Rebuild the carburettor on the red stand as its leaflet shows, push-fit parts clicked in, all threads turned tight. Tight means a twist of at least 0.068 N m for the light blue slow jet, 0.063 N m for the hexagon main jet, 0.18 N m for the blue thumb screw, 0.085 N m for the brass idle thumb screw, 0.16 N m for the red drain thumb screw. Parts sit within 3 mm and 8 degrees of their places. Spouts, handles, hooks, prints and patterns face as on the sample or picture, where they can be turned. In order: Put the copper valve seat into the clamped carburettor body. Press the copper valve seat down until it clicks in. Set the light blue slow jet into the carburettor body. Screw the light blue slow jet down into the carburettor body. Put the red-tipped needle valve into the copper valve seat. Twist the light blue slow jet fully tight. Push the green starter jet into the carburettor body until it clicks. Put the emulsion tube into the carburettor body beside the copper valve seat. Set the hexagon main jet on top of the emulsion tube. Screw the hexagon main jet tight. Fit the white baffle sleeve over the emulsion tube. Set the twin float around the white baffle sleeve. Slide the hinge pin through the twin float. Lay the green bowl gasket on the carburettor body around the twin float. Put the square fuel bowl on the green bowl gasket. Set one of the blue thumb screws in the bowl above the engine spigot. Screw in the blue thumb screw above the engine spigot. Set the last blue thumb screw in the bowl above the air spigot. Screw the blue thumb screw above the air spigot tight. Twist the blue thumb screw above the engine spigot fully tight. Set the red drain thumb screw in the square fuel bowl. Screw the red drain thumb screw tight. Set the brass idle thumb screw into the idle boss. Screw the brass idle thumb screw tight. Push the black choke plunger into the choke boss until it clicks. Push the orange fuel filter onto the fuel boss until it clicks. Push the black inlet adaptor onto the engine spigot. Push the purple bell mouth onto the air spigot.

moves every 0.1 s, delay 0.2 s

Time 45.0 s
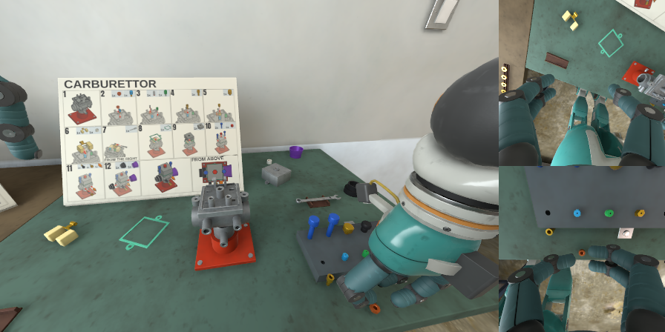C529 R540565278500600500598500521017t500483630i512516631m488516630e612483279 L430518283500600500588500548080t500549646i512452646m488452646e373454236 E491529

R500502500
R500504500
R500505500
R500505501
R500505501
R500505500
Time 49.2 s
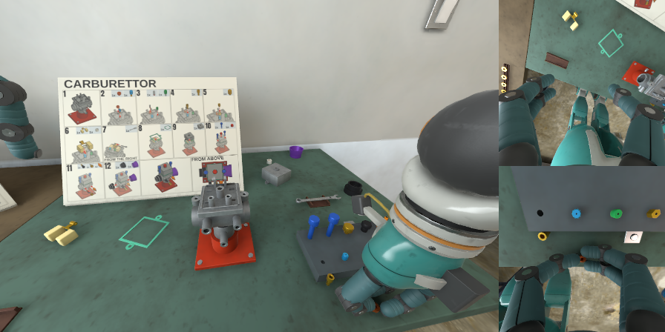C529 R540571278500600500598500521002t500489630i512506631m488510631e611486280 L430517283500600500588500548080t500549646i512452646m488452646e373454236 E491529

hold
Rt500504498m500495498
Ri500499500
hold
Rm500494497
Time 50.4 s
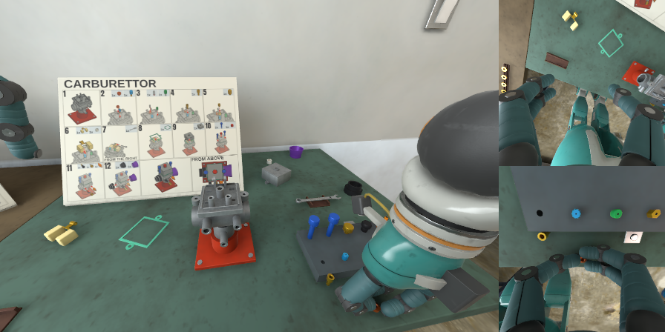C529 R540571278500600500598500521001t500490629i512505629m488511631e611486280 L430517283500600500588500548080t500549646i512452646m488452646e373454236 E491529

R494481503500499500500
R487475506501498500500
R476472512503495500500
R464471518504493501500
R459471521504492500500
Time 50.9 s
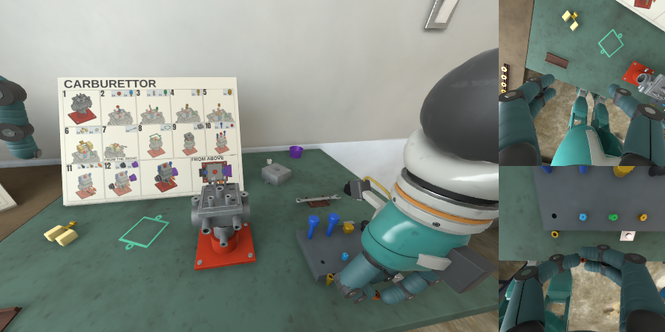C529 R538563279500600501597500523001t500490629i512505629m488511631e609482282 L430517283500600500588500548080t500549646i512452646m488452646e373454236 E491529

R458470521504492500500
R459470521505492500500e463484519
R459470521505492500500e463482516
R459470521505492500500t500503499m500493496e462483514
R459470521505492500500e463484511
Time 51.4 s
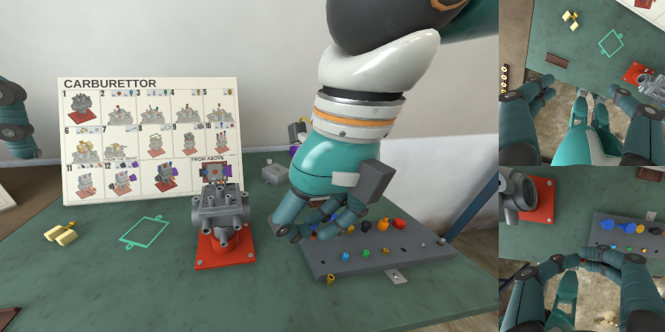C529 R517547290499600509593498536001t500490629i512505629m488511631e591476293 L431517283500600500588500548080t500549646i512452646m488452646e373454236 E491529

R459471521505492500500e463484509
R459471521505492500500
R465487517504494500500
R472501514503495500500
R483511510502497500500
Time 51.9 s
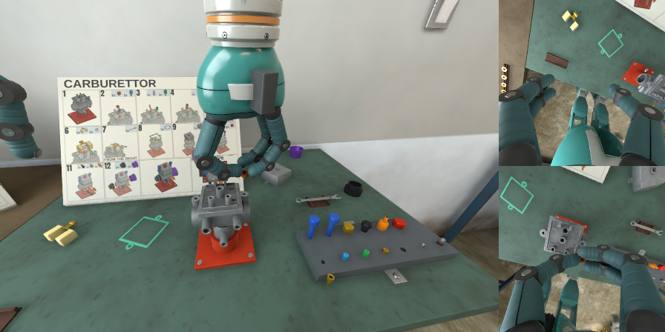C529 R494531301497598518587493550001t500489630i512505629m488510631e570467298 L430517283500600500588500548080t500549646i512452646m488452646e373454236 E491529

R493515505
R499511501501499500500
hold
hold
hold
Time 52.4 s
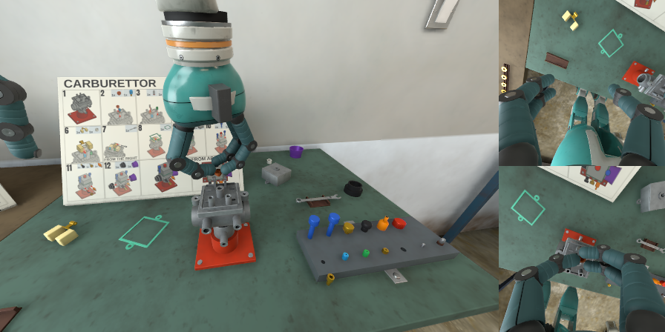C529 R486535305497598520584491554001t500489630i512505629m488510631e562469299 L431517283500600500588500548080t500549646i512452646m488452646e373454236 E491529

hold
R500501500
R500503500
R500505500
R500506499
R500506499
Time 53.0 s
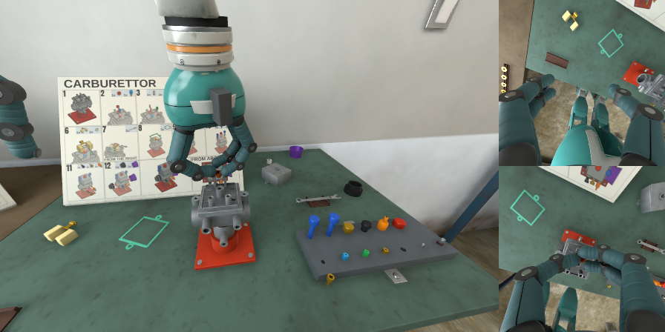C529 R486536305497598521584491554001t500489630i512505629m488510631e562469299 L430517283500600500588500548080t500549646i512452646m488452646e373454236 E491529

R500505500
R500504500500501500500
R500504500
R500504500
R500500500
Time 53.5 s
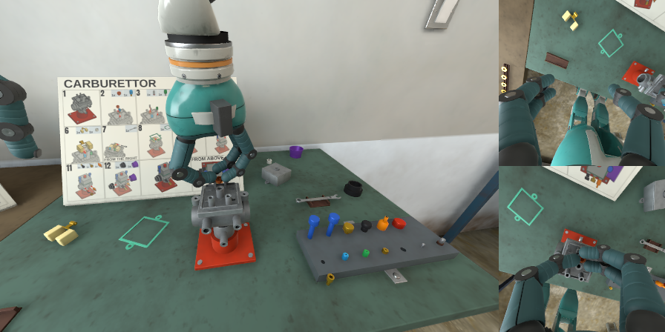C529 R486538305497598521584491553001t500489630i512505629m488510631e562471299 L430517283500600500588500548080t500549646i512452646m488452646e373454236 E491529

hold
hold
hold
hold
hold
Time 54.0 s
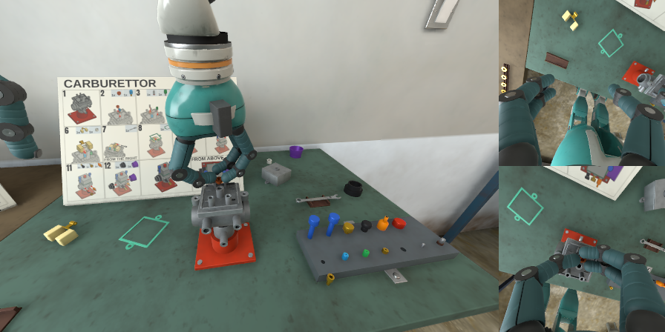C529 R486538305497598521584491553001t500489630i512505629m488510631e562471299 L431517283500600500588500548080t500549646i512452646m488452646e373454236 E491529

hold
R500501501
R500502501
R500504500
R500500500
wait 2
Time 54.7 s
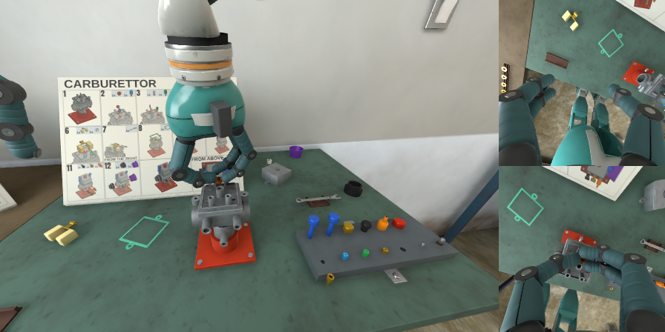C529 R485538305497598521584491553001t500490629i512505629m488510631e562471299 L430517283500600500588500548080t500549646i512452646m488452646e373454236 E491529

hold
hold
hold
R500500500500498500500
R501501499500496500500
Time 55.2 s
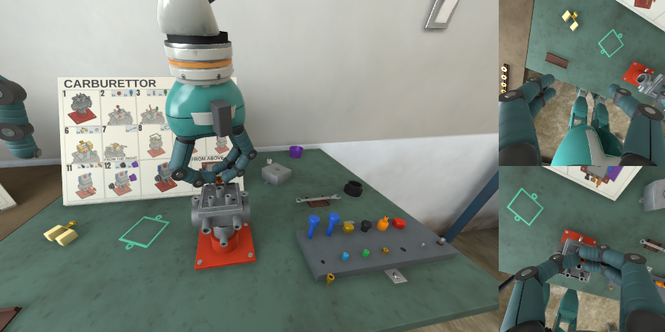C529 R486538305497598521584491553001t500489630i512505629m488510631e562471299 L430517283500600500588500548080t500549646i512452646m488452646e373454236 E491529

R501501499501496500500
R501502499
R500503500
R500503500
R500500500
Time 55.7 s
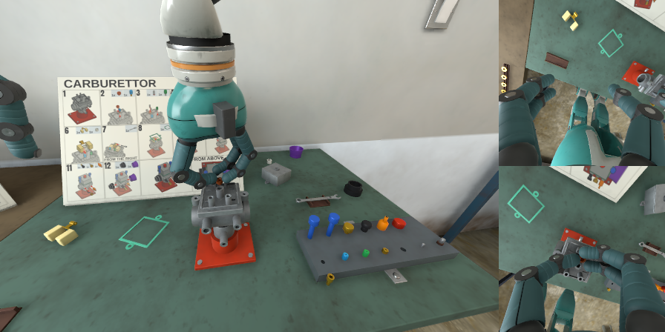C529 R486538305496598522582491557001t500489630i512505629m488510631e563471299 L430517283500600500588500548080t500549646i512452646m488452646e373454236 E491529

hold
hold
hold
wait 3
R500501501
hold
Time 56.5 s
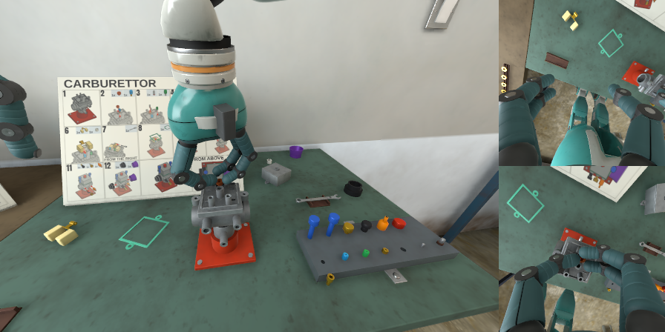C529 R486539305496598522582491557001t500489630i512505629m488510631e563471299 L430517283500600500588500548080t500549646i512452646m488452646e373454236 E491529

R500502501
R500503500500501500500
R500500500500500500500
hold
R499500500500500500500
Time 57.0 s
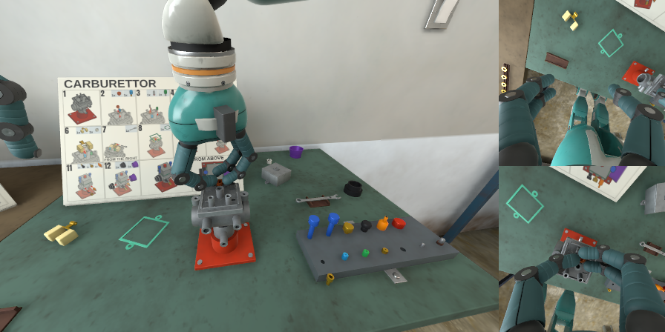C529 R486539305496597522582491556001t500489631i512504628m488510631e563471299 L430517283500600500588500548080t500549646i512452646m488452646e373454236 E491529

hold
R500500500
hold
Ri500504503m500494496
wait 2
Ri500504502
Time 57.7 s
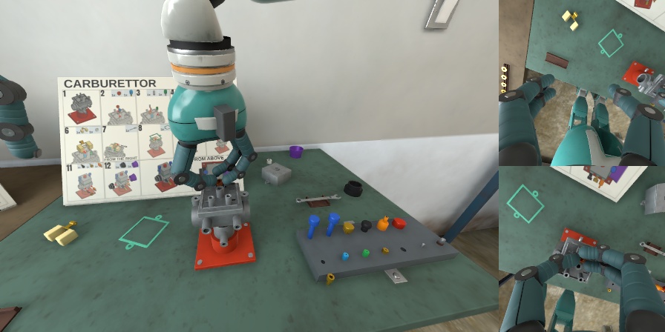C529 R486539305496597522582491557001t500489631i512505629m488510631e563471299 L431517283500600500588500548080t500549646i512452646m488452646e373454236 E491529

Ri500504502
Ri500504502
Ri500504502
Ri500504502
Ri500504502
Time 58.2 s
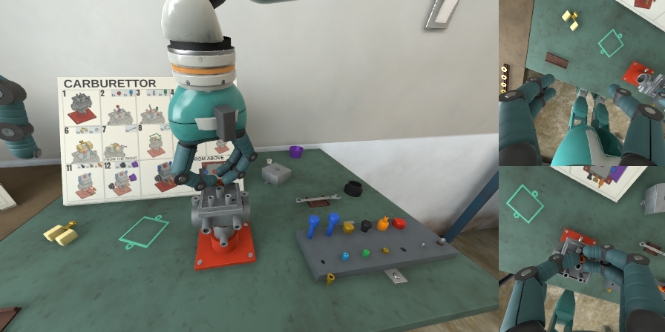C529 R486539305496598522582491557004t500489631i512510632m488509630e563471299 L430517283500600500588500548080t500549646i512452646m488452646e373454236 E491529

Ri500504502
Ri500505502m500495497
hold
hold
R500500500501497500500
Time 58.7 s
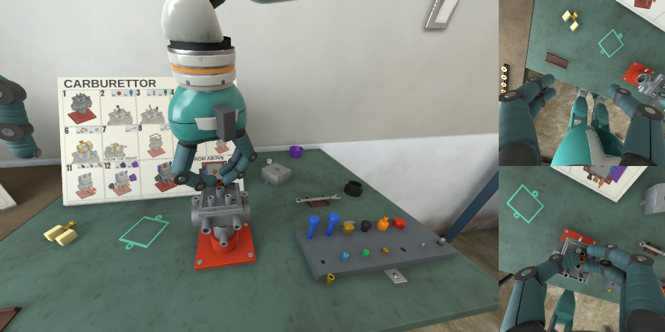C529 R486539305496598522582491557007t500489631i512516635m488509630e563471299 L430517283500600500588500548080t500549646i512452646m488452646e373454236 E491529

R500500500503491501500
R500501501504490501500
R501502500502494500500
R501502500
R500502500
